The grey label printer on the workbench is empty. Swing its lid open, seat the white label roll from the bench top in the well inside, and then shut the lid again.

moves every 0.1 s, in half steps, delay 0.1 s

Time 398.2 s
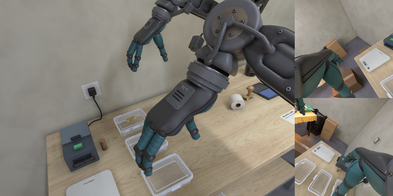C535 R494567395499600500411499455096t515488623i521606624m504606625r487607622e588553448 L504572310500600500589500545096t515512623i521394624m504394625r487393622e584549253

hold
Rm500498500
Ri498500500m500481499r500489501
Ri496500500m500456485r500458494
Ri495500500m502445462r502437467
Rm502458456r503449447
Ri498500500m502482469r502477457
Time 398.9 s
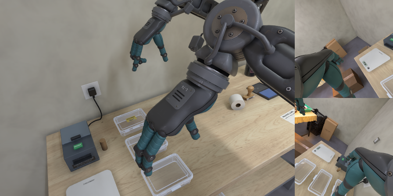C535 R494567395499600500411499455072t515488623i516604624m506545585r490540581e588553448 L504572310500600500589500545096t515512623i521394624m504394625r487393622e584549253

Rr501496479
Rm500499494r500499493
Rm500500495r500500495
B500496506
B500488521
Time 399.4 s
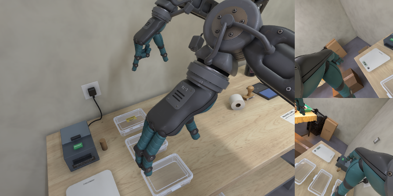C535 R494567395499600500411499455072t515488623i516605624m506544575r490540567e588553448 L504572310500600500589500545096t515512623i521394624m504394625r487393622e584549254

B500476540
B499467554
B498463560
B497466555
B497475542
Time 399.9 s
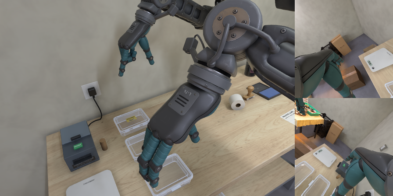C535 R480567387499600500420499440072t515488623i516605624m506544574r490540566e564553456 L505572305500600500580500559096t515512623i521394624m504394625r487393622e593549263

B498487522
hold
hold
hold
hold
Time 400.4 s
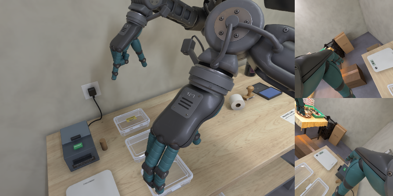C535 R478567385500600499422499437072t515488623i516605624m506544574r490540566e558553457 L506572304500600500578500563096t515512623i521394624m504394625r487393622e595549266

hold
R488512501
R471524500500502500500t500507502i500494502m500500499r500500499
R450544500500506500500t500504501i500497501m501500500
R432558499500506500500t500510503i500490503m500500499r500500498
R421570500500508500500t500502500i500498500m500500501r500500501
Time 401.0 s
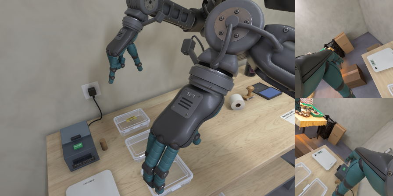C535 R471573385500600500421500439065t515492624i516601625m506544574r490540566e554555455 L506572304500600500578500563096t515512623i521394624m504394625r487393622e595549266

R415574502500508500500t500510502i500492502m500500499r500500499
R412576501500508500500t500501499i500501499m500500501r500500501
R412576501500508500500t500502499
R413576500499508503500
R413576500499508503500t499503499i499498498
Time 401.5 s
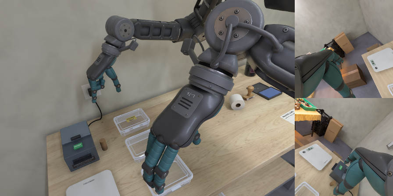C535 R447593385500600500416500445055t515499624i516593627m506544575r490540566e542558448 L506572304500600500578500563096t515512623i521394624m504394625r487393622e595549266

R413578500501508502500i499497499
R412576501500510500500t500511501i500497501m500500498r500500498
R413576500498510501500t500505500i500502499m500500499r501500500
R413576500499508503500t500505500i500494499r500500501
R417572498501508502500t500502499i500496498m500500501r500500501
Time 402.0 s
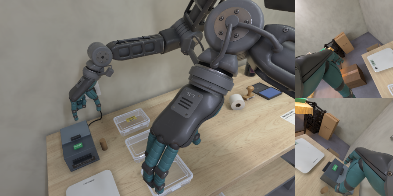C535 R428611386501600500413500451045t515507625i515591627m506544573r490540565e528560437 L506572304500600500578500563096t515512623i521394624m504394625r487393622e595549266

R424566498501508502500t500503500i500493499
R441552498t501513499i501493500m500500499r500500499
R461536499498504501500t500501500i500497500m500499500r500501500
R480518499t500499500r500500501
Rm500500501r500500501
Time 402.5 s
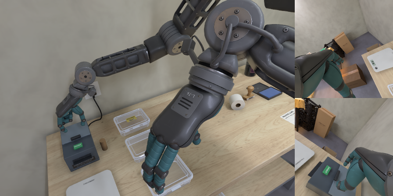C535 R412624386500600499410500455035t515513624i515582625m506543574r490541566e517558426 L506572304500600500578500563096t515512623i521394624m504394625r487393622e595549266

R499500498501500502500
hold
R500500500
R500508500t500504500i500497500r500500499
R497520499t500509500i500492500m500500498r500500498
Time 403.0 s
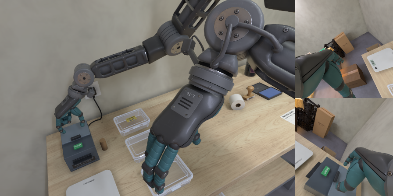C535 R412624386500600500410500455038t515511624i515583625m506544574r490540567e517558426 L506572304500600500578500563096t515512623i521394624m504394625r487393622e595549266

R493536497t500504500i500497500m500500499r500500499
R493546497t500499500i500501500m500500501
R495548496500502500500t500503500i500495500m500500501r500500501
R499540498i500495500
R499526498
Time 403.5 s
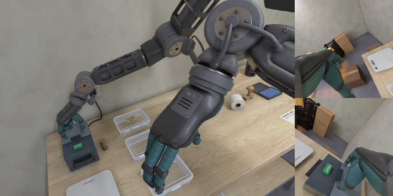C535 R411634385500600500410500456029t515516624i515577625m506544574r490540566e514558420 L506572304500600500578500563096t515512623i521394624m504394625r487393622e595549266

R498512501t500504500i500495500
Rt500504500i500495500
Rt500499500i500496500
Ri500495500
Ri500497500
R504504502t500507499i500495499m500500499r500500499
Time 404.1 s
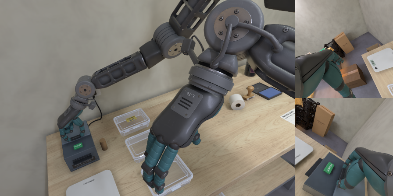C535 R410635385499600500410499456025t515517624i515571626m506544574r490540566e514558420 L506572304500600500578500563096t515512623i521394624m504394625r487393622e595549266

R504502502t501514498i501491498m500500497r500500497
R502490506t501517497i502486496
R498474508m500500497r500500497
R492452517i502484496m500500497r500500497
R488438525m500500497
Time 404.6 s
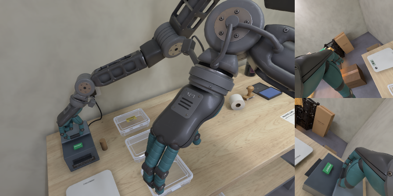C535 R410631386500600500410500456021t515521624i516571625m506544570r490540562e515558422 L506572304500600500578500563096t515512623i521394624m504394625r487393622e595549266

R484434537m500500497r500500497
R478438546
R475448553m500500497r500501497
R472456559
R470468563m500500497r500501498
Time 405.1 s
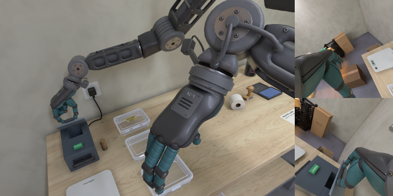C535 R405616397500600500410500456021t516521624i516570625m506544566r490541558e512554430 L506572304500600500578500563096t515512623i521394624m504394625r487393622e595549266

R468478567
R468490567m500501498r500501498
R469498566
R475506553
R482508538t501510498i501489497r500501500
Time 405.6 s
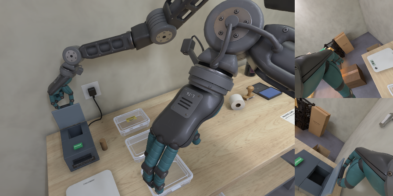C535 R397614413500600500410500456020t515522624i516570625m506545563r490542556e506547431 L506572304500600500578500563096t515512623i521394624m504394625r487393622e595549266

R492506520t500503499i500496499r500500501
R497504507t500499500i500501500
Rt500497500i500502500r500499500
Rt500495500i500504500
Rt500494500i500506500m500499505r500499504
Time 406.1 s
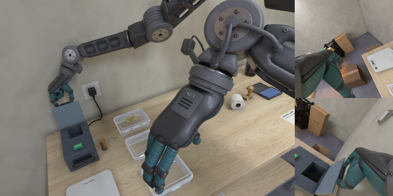C535 R396615416500600500410500456027t515518624i515575625m506545563r490542556e504546431 L506572304500600500578500563096t515512623i521394624m504394625r487393622e595549266

Rt500496500m500498507r500498506
Rm500498508r500499508
Rm500500506
Rm500501504r500500504
hold
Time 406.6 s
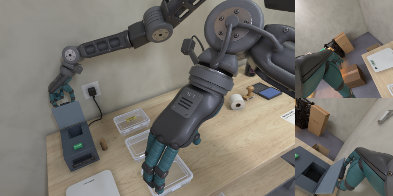C535 R396615415500600500410500456031t515515624i515579625m506543573r490540565e504546431 L506572304500600500578500563096t515512623i521394624m504394625r487393622e595549266

hold
R500482500t500495500i499505500
R500468500
R498470501i500504500e503490522
Re496482527
R502500499e493476529
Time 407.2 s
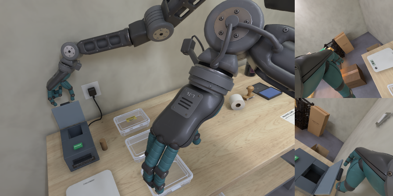C535 R396610415500600500410500456038t514510624i515583625m506544574r490540566e504544435 L506572304500600500578500563096t515512623i521394624m504394625r487393622e595549266

Re490474528
Re491472526
Re487472523
R500500500e487470521
R502498499t501497500i500503500e489470519
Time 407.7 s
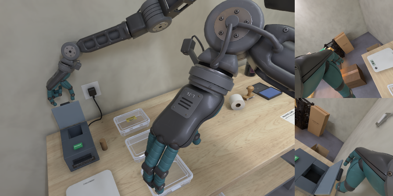C535 R396610415500600500410500456039t514510624i515583625m506544574r490540566e502537441 L506572304500600500578500563096t515512623i521394624m504394625r487393622e595549266

R518482505t501492500i500508500e505466544
R543466510e527456576
R576476517t500495500e538432600
R598500517e528396597
R608520517e510378573
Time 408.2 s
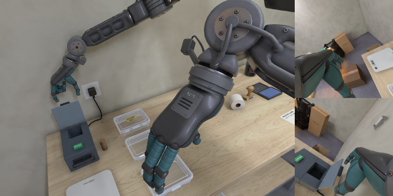C535 R406606417499600501410499457050t515502624i515591625m506544574r490540566e507522459 L506572304500600500578500563096t515512623i521394624m504394625r487393622e595549266

R601524519e494380542
R585520516499502498500
R562514510
R540508502
R530506502500500500500
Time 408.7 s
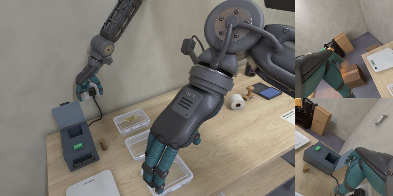C535 R426611421499600500410500457051t515502624i515591625m506544574r490540566e505501464 L506572304500600500578500563096t515512623i521394624m504394625r487393622e595549266

R530506502
R530504502e486466490 Le500502500
R531504503499500498500
R527500508
R539500515
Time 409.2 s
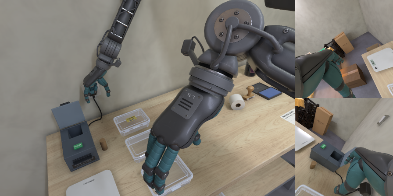C535 R434612421500600501410500456051t515502624i515591625m506544574r490540566e503494463 L506572304500600500578500563096t515512623i521394624m504394625r487393622e595549266

R559516509
R568516508
R574516511498500501500
R592520516
R609524516499498498500
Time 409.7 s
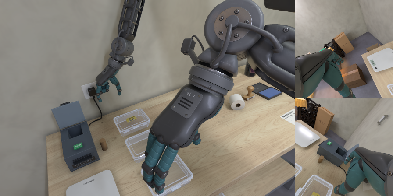C535 R449615424500600500410500456051t515502624i515591625m506544574r490540566e505490465 L506572304500600500578500563096t515512623i521394624m504394625r487393622e595549266

R613522518500496500500
R611522520500494500500
R613522518500494500500
R613520518499492498500
R615518517499490498500
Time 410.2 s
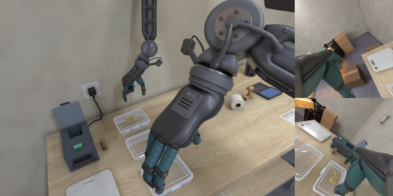C535 R480622429499600500412500452051t515502624i515591625m506544574r490540566e506488466 L506572304500600500578500563096t515512623i521394624m504394625r487393622e595549266

R614518520500486500500
R613518518500484500500
R613518518500484500500
R615516517499482498500
R616516519501480497500
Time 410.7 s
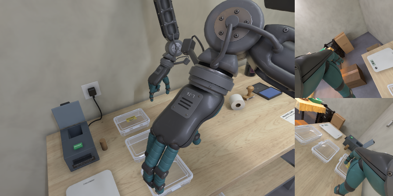C535 R506626433499600500418499442051t515502624i515591625m506544574r490540566e507493467 L506572304500600500578500563096t515512623i521394624m504394625r487393622e595549266

R614514520502478499500
R614514520500476500500
R614512520500474500500
R613510518500472500500
R613510518500470500500
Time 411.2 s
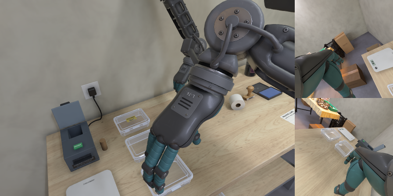C535 R535629438500600500432500426051t515502624i515591625m506544574r490540566e511503469 L506572304500600500578500563096t515512623i521394624m504394625r487393622e595549266

R616510519500468500500
R616510519500466500500
R615508517499466498500
R613508518499466498500
R614508520502466499500
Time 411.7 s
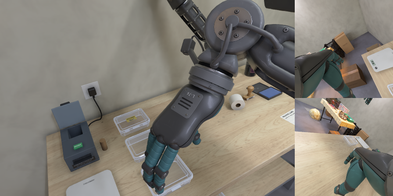C535 R563632442500600500456500410051t515502624i515591625m506544574r490540566e519515471 L506572304500600500578500563096t515512623i521394624m504394625r487393622e595549266

R614508520502466499500
R613508518500468500500
R608508517500470500500
R594506515500474500500
R570504511502480499500
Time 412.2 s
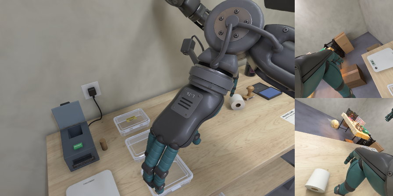C535 R594634447499600500485500401051t515502624i515591625m506544574r490540566e530526472 L506572304500600500578500563096t515512623i521394624m504394625r487393622e595549266

R543504507502488499500
R519502504
hold
hold
hold
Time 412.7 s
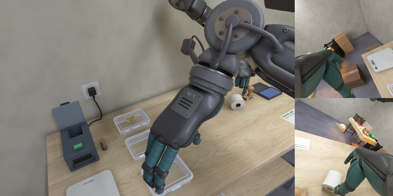C535 R599634449500600500490500400051t515502624i515591625m506544574r490540566e532528472 L506572304500600500578500563096t515512623i521394624m504394625r487393622e595549266

R498516501500498500500t500504500i500496500
R497534502t500506500
R495550503497498499500t500503500i500497500
R498556504t500506500i500495500
R498552504t500505500i500495500
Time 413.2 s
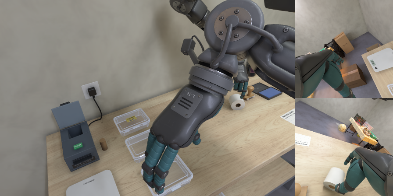C535 R599643449500600499491499400043t515507624i515587625m506544574r490540566e535533470 L506572304500600500578500563096t515512623i521394624m504394625r487393622e595549266

R500540500t500505500i500495500
R500522500t500505500i500495500
Ri500495500
Rt500504500i500495500
Rt500503500i499500500
Rt500504500i500496500
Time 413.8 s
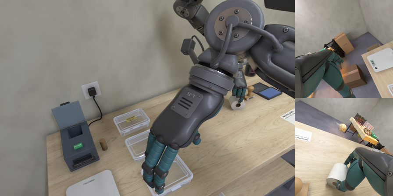C535 R599648449500600499491499400033t515513624i515580625m506544574r490540566e537536469 L506572304500600500578500563096t515512623i521394624m504394625r487393622e595549266

Rt501509499i501490499m500500497r500500497
Rt501513499i502484498
R500490500m500500497r500500497
R500474500t501515498i501484498m500500497r500500497
R500448500500504500500m500500497
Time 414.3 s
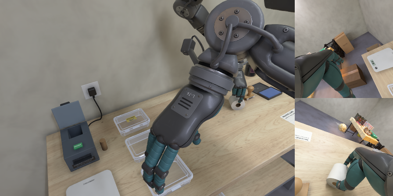C535 R599647449500600499491499400032t515514624i515578625m506544571r490540563e536535469 L506572304500600500578500563096t515512623i521394624m504394625r487393622e595549266

R498420501500508500500m500500497r500500497
R493400500500514500500m500500497r500501497
R482392498500516500500
R457406490500518500500m500500497r500501497
R427430481500518500500
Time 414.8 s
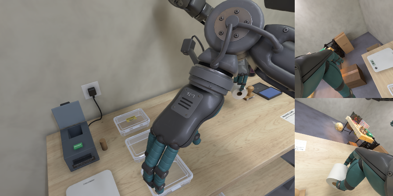C535 R597626449501600500482500402031t515514624i515578625m506544566r490541558e527520473 L506572304500600500578500563096t515512623i521394624m504394625r487393622e595549266

R402458472498518501500
R392482468498516501500m500501498r500501499
R390496468498516501500
R390500468500516500500
R388500469500516500500
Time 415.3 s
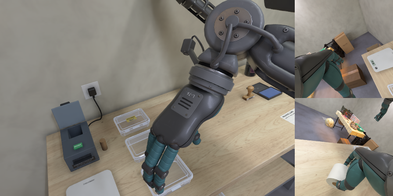C535 R572618442500600500467500405032t515515624i515578625m506545563r490542556e515505471 L506572304500600500578500563096t515512623i521394624m504394625r487393622e595549266

R388500469498514501500
R388500469498514501500
R388500469500514500500
R387500467500516500500
R388500469498516501500
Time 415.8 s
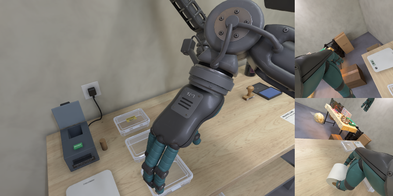C535 R541618433500600500454500411032t515515624i515578625m506545563r490543556e508493467 L506572304500600500578500563096t515512623i521394624m504394625r487393622e595549266

R390500468498514501500
R390500468500514500500
R390500468500516500500
R388498469501516502500
R388498469501514502500
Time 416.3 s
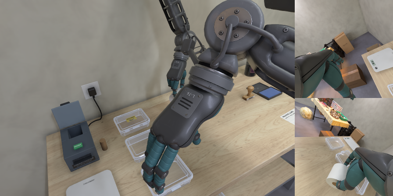C535 R513618425500600500442500418032t515515624i515578625m506545563r490543556e506485465 L506572304500600500578500563096t515512623i521394624m504394625r487393622e595549266

R387500467500514500500
R388500469500516500500t500515498r500501500
R388500469500516500500
R388500469501514502500
R390500468501514502500
